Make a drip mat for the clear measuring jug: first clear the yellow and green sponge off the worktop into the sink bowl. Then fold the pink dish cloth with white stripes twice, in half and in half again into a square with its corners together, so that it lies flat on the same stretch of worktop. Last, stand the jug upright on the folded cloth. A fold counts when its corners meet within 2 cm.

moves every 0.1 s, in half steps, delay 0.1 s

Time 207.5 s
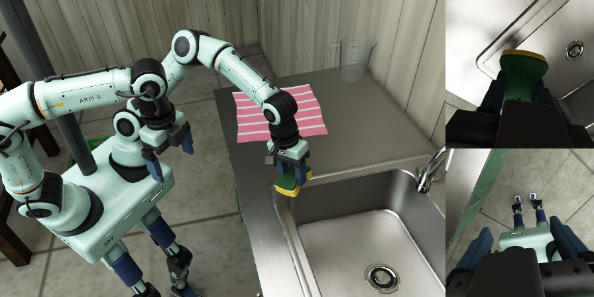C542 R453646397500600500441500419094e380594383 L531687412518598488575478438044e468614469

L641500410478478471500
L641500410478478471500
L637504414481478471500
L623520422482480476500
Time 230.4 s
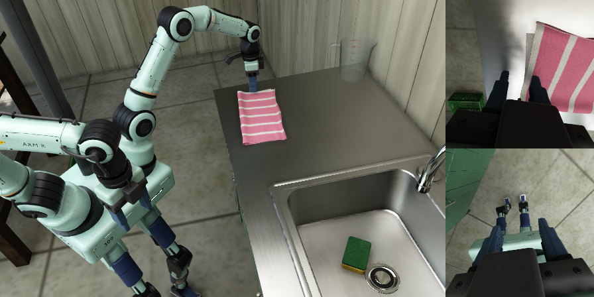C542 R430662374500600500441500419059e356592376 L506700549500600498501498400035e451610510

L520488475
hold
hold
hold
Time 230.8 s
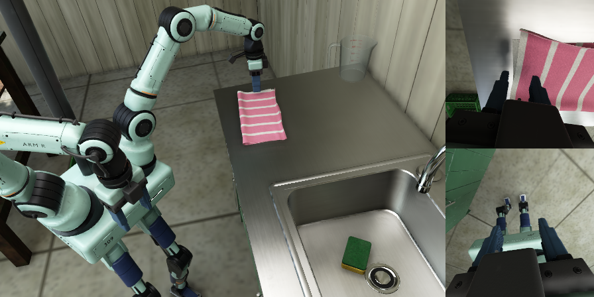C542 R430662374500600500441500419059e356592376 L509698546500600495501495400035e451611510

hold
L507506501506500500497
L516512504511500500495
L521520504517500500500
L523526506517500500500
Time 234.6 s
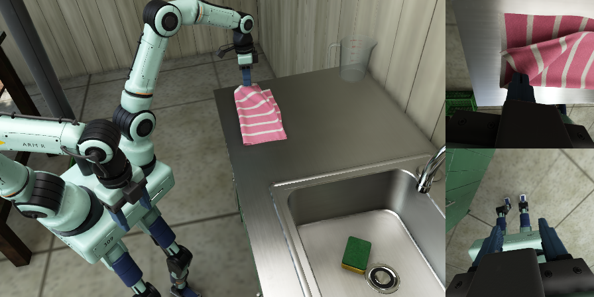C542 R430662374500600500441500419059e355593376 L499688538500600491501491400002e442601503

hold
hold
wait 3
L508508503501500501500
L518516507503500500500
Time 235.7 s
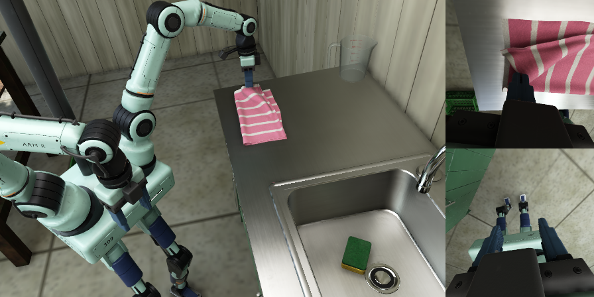C542 R430662374500600500441500419059e355593376 L503693541500600495502495400002e446605506

L534552523521500499500
L527546519520500500500
L517536514517500500500
L510528510511500500500
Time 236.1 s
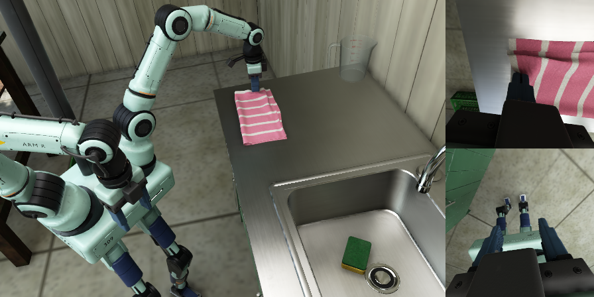C542 R430662374500600500441500419059e355593376 L508700545500600506502506400002e450608507

hold
L501510501503500500510
L500504503500500500500
L500502506494500500514
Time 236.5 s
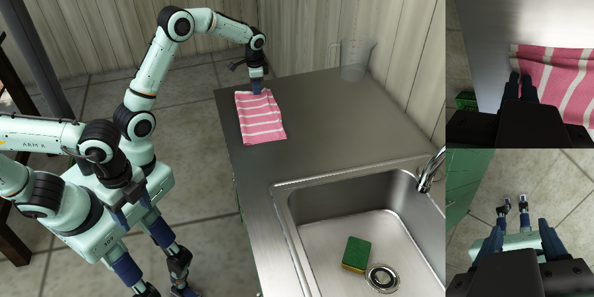C542 R430662374500600500441500419059e355593376 L508702545500600508502508400012e451609507

L500500508492500500500
L500502511489500500511
L500502511489500500500
L498500510490500498500
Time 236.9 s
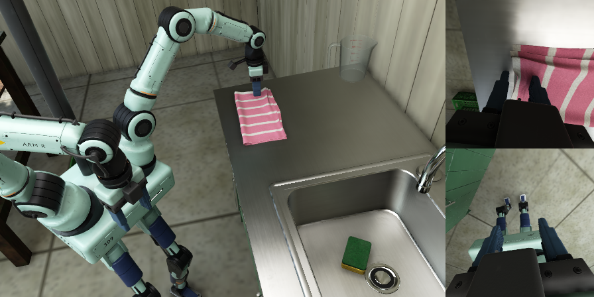C542 R430662374500600500441500419059e355593376 L508703547500600504502504400035e451610509

L494490506490500498500
L491482503490500498500
L487474501489500500500
L486472500490500501500
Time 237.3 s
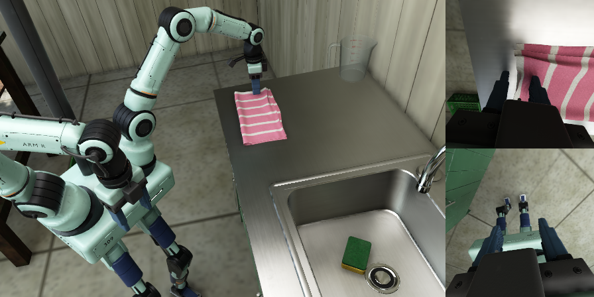C542 R430662374500600500441500419059e355593376 L507701547500600498502498400035e451610510

L489478500
hold
hold
hold
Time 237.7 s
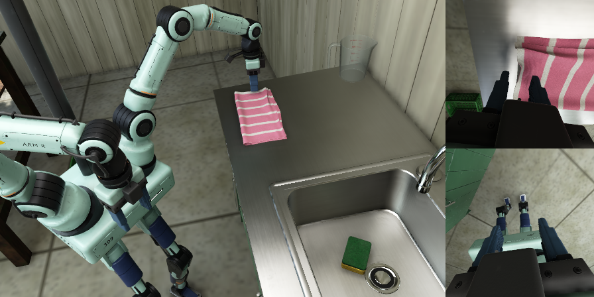C542 R430662374500600500441500419059e355593376 L506698547500600495502495400035e450610510

hold
L493508496500494500500
L489518491500488500500
L487528490500486500500
L492532491
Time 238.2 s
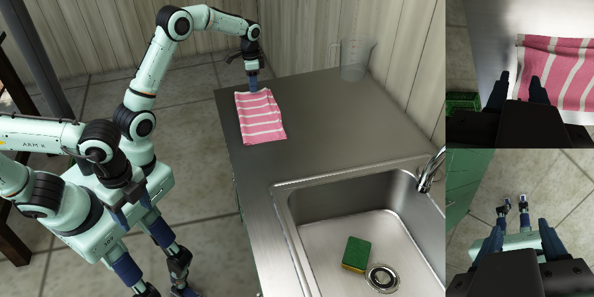C542 R430662374500600500441500419059e355593376 L504700546500600495507495400035e449609510

L494530494500494500500
L497524497
L499516499
L500508500500500500492
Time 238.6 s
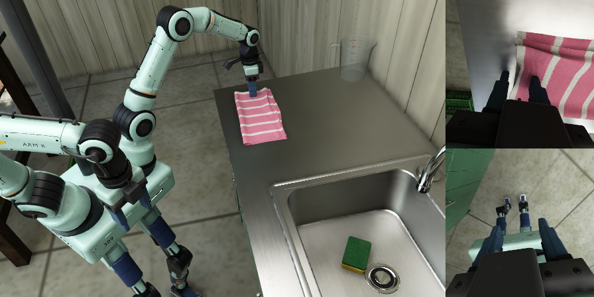C542 R430662374500600500441500419059e355593376 L504704546500600495509495400035e450610510

L500504497499500499500
L501504496497500500491
L500504494496500499500
L500504494494500500491
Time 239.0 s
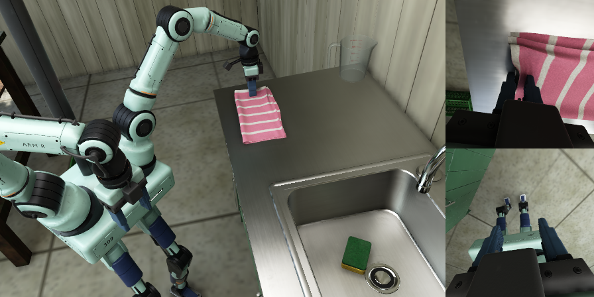C542 R430662374500600500441500419059e355593376 L504704545501600494509494401018e450610511

L500504492494500500500
L500504492494500500495
L500504492494500500500
L500504492494500500500
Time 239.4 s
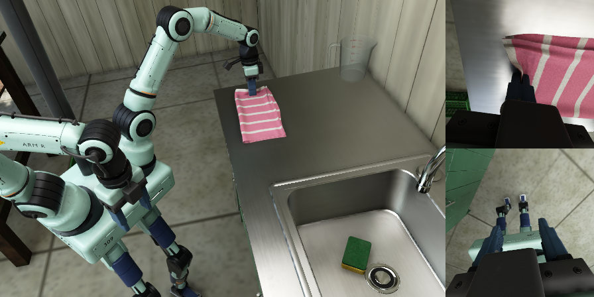C542 R430662374500600500441500419059e355593376 L504704545501600492509492401003e450610511

hold
L500502494
L502494490
L502484484
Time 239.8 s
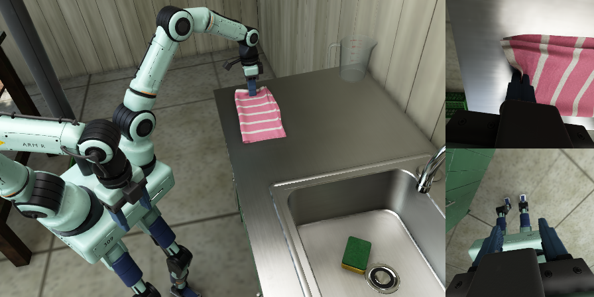C542 R430662374500600500441500419059e355593376 L504704544501599490509490401003e450610511

L503468472
L503456463
L503454458
L502460459
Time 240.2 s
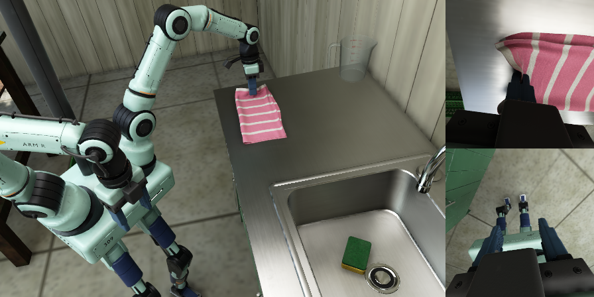C542 R430662374500600500441500419059e355593376 L505698539501600490509490401003e448607508

L502474470
hold
L501494493
hold
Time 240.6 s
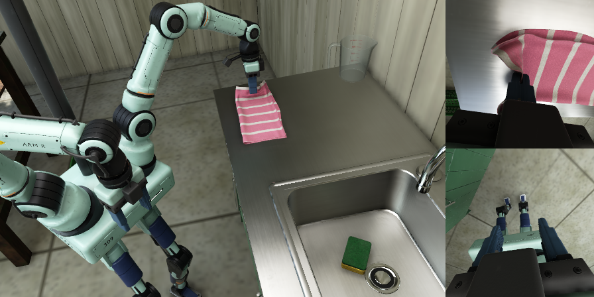C542 R430662374500600500441500419059e355593376 L505695535501599490509490401003e446605505

hold
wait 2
L500490497503500500500
L500478492506500500500
L502456479510500502500
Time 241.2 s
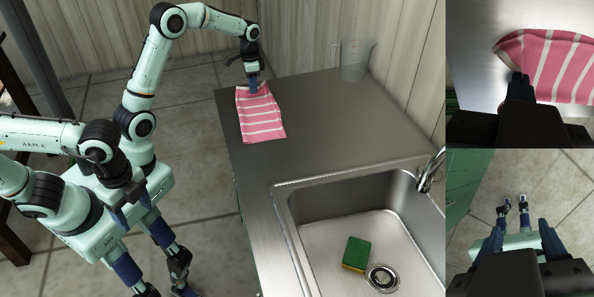C542 R430662374500600500441500419059e355593376 L505694535501600491509491401003e446604505

L502436467514500503500
L505424453516500502500
L505422442516500502500
L507430429513500502500
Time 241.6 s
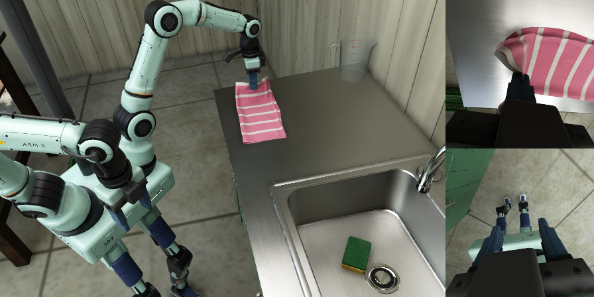C542 R430662374500600500441500419059e355593376 L505684529500600498509498400003e442600499

L507440418513500502500
L507456412516500502500
L510468412518500502500
L507478427518500502500
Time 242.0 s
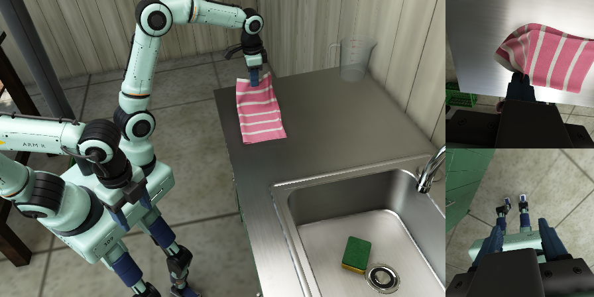C542 R430662374500600500441500419059e355593376 L506676518500600505509505401003e437596494

L506486444514500500500
L503492466
hold
hold
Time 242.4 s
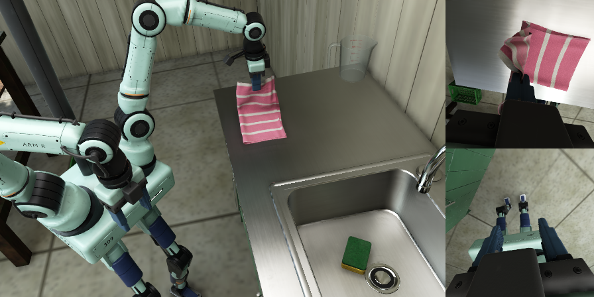C542 R430662374500600500441500419059e355593376 L507674509499599512509512401003e436595492

hold
hold
hold
hold
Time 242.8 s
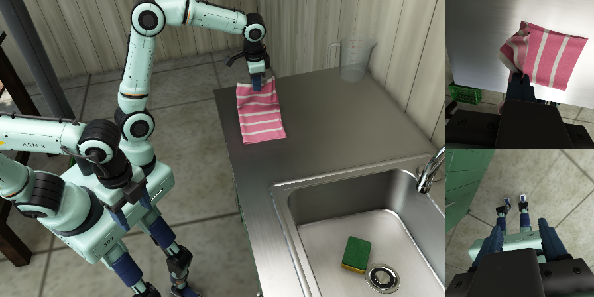C542 R430662374500600500441500419059e355593376 L507674509499599512509512401003e436595492

hold
hold
L500500500501500501500
hold
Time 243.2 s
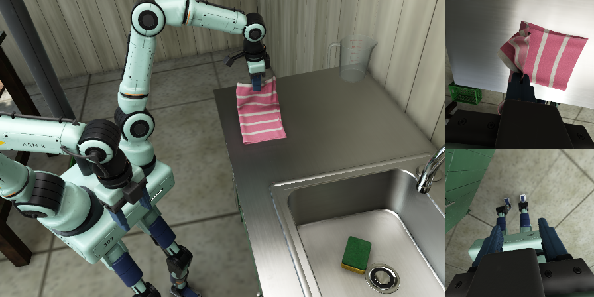C542 R430662374500600500441500419059e355593376 L507674509499599512509512401003e436595492

hold
hold
hold
hold
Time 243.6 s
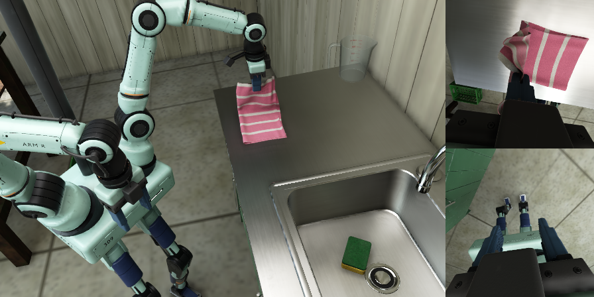C542 R430662374500600500441500419059e355593376 L507674509499599513509513401003e436595492

hold
hold
hold
hold
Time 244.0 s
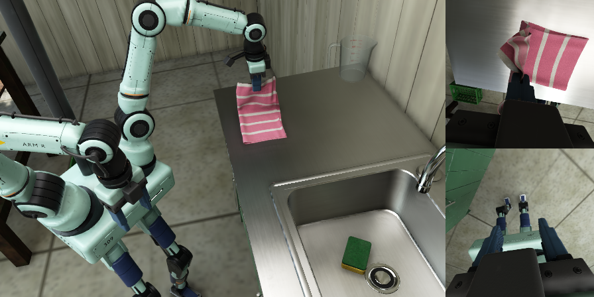C542 R430662374500600500441500419059e355593376 L507674509499599513509513401003e436595492

L500504492506500500500
L502510479511500500500
L502522459523500503500
L505532442534500503500
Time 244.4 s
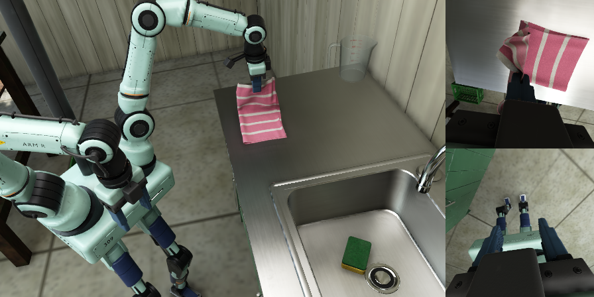C542 R430662374500600500441500419059e355593376 L507675506499599517509517402003e437595492

L505542434541500505500
L507550429547500505500
L506556432548500503500
L508558436547502502500e585548504
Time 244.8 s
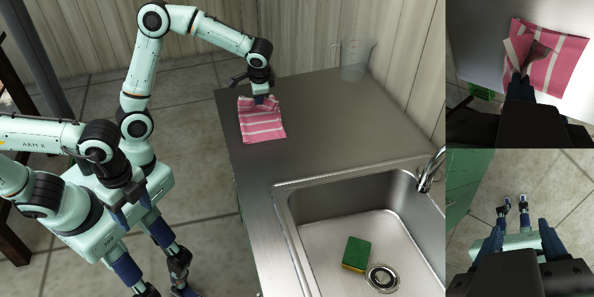C542 R430662374500600500441500419059e355593376 L508682496495592539508539408003e444599492

L508558445542502501500
L508556453534502500500
L505554462525500500500
L503552469520500500500
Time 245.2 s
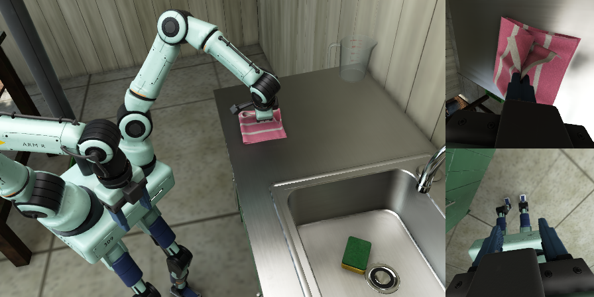C542 R430662374500600500441500419059e355593376 L509692488495582558507558419003e457606491

L502550473516500502500
L502546476514500500500
L502538482
L502528487508500500500
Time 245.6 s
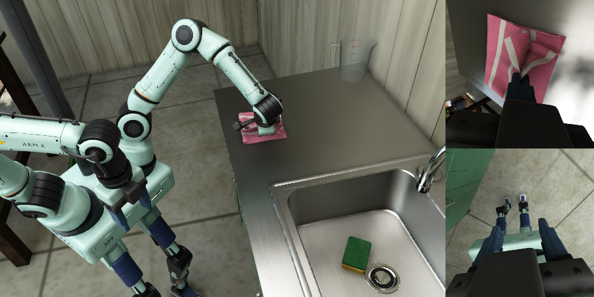C542 R430662374500600500441500419059e355593376 L509698484495578563507563423003e464612489

L500516492
L500508494501500501510
L500502494492500500507
L500500492482500498515
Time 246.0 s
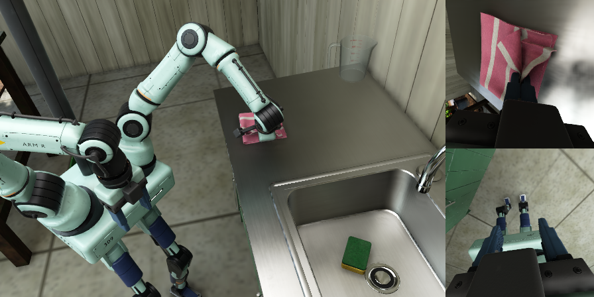C542 R430662374500600500441500419059e355593376 L509700483495577564507564423010e466614488

L500500489469500497500
L500500486460500497500
L500504486452500497500
L502506484449500497500
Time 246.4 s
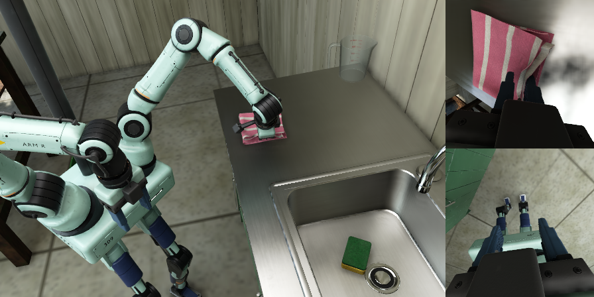C542 R430662374500600500441500419059e355593376 L509701481496587549507549413020e461610491

L502508484448500495500
L502508484448500495500
L502508484448500495500
L503506483449500494500
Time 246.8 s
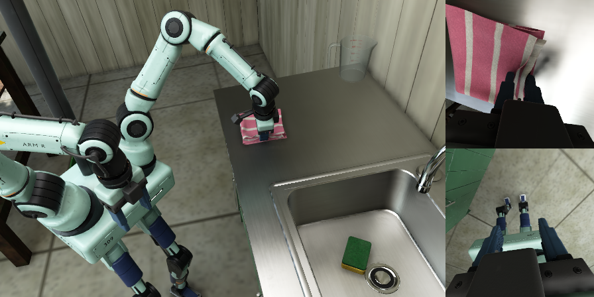C542 R430662374500600500441500419059e355593376 L509702479497597523508523403020e454605495

L503506477456500495500
L505504470465498495497
L506502460
L508498453487500498516
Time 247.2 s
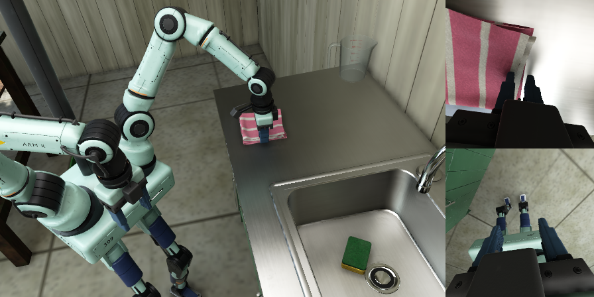C542 R430662374500600500441500419059e355593376 L510703475500600502509502400017e451604496

L513486453
L519470459497500500534
L531442469e509504497
L541420479500500500525e507502499
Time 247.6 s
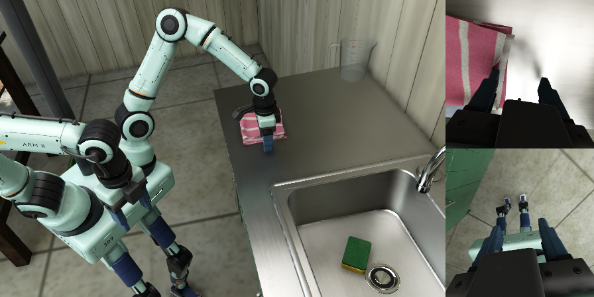C542 R430662374500600500441500419059e355593376 L512699469500600500509500400068e452604496

L544414488
L541422493
L527448496
hold
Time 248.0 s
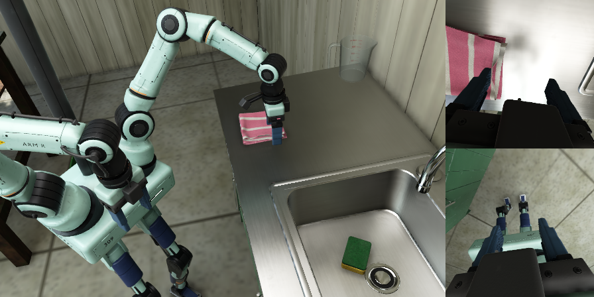C542 R430662374500600500441500419059e355592376 L519687467500600500509500400090e453605495

L506488500
hold
hold
hold
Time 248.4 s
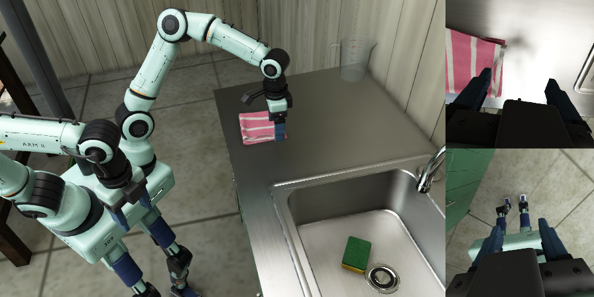C542 R430662374500600500441500419059e355592376 L519685467500600500509500400090e454605495

L508496514500500494500
L518490533502500487500
L533480565503500475500
L546470592503500463500
L558462614503500455500
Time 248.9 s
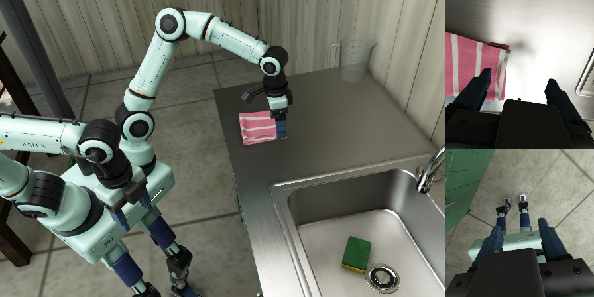C542 R430662374500600500441500419059e355592376 L522684472507600501508500400090e449602495

L565460627503502449497
L569466634505502448500
L569474637505502448497
L569484637503500446500
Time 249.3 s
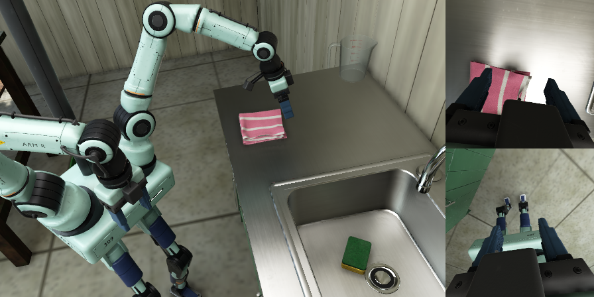C542 R430662374500600500441500419059e356592376 L532678491533594502508499400085e442598495

L569490637503500446497
L568492638505500445500
L568494638505500445497
L566494639506500446500e508536574
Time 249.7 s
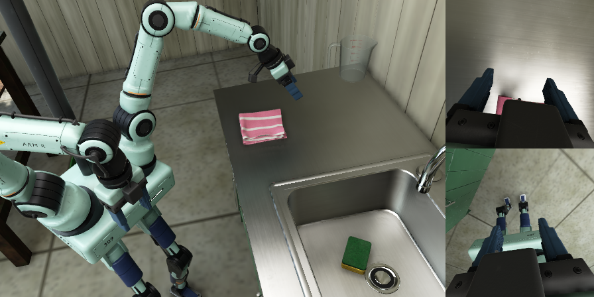C542 R430662374500600500441500419059e355592376 L543677511558582502507498400079e442599498

L566496639506500446497e500554609
L565494641506500446500
L563488642505500445500
L563484639505500442500
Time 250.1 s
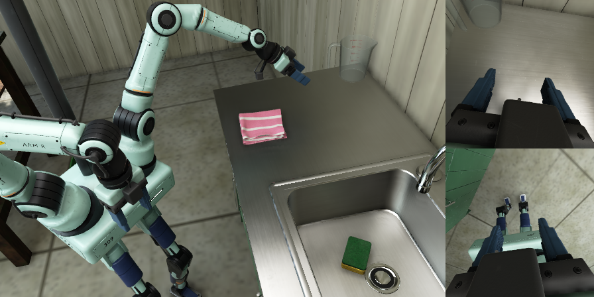C542 R430662374500600500441500419059e355592376 L553677532578563504506499400076e442609516

L563482639505500442495
L561482637504500443500
L555484631503500446500
L544490608502500456500
